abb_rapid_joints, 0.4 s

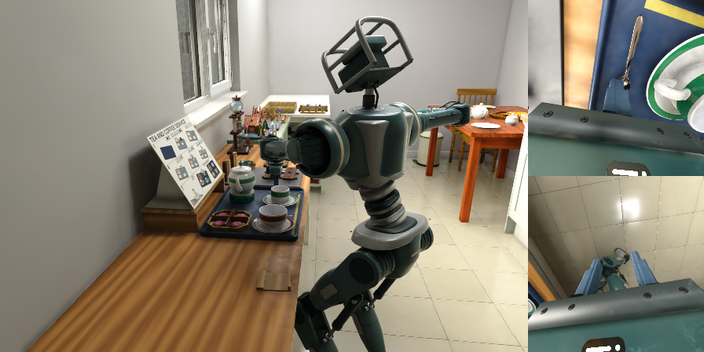R joints 80 111 -88 135 -93 82 -110, 240 -421 873, 0 0 -100, -71 -71 0, 49. L joints 77 -13 -96 36 -95 78 91, 542 -75 766, 0 0 -100, -66 75 0, 0. Torso joints 331. Base. Camera -688 1079 1411, 71 -62 -33, -66 -75 -2
T_ROB_R: MoveAbsJ [79.6,110.6,-87.8,135.0,-93.0,82.2,-110.2], vmax, fine, tool0;
T_ROB_R: g_MoveTo 49.4;
T_ROB_L: MoveAbsJ [77.0,-13.4,-95.9,35.7,-95.2,78.2,91.5], vmax, fine, tool0;
T_ROB_L: g_MoveTo 0.0;
Set_torso [331.0];
Set_base [0.0,0.0,0.0];

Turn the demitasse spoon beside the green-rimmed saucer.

T_ROB_L: MoveAbsJ [77.2,-13.3,-95.8,36.0,-95.1,78.3,91.6], vmax, fine, tool0;
T_ROB_L: g_MoveTo 0.2;
Set_base [0.0,0.1,0.0];
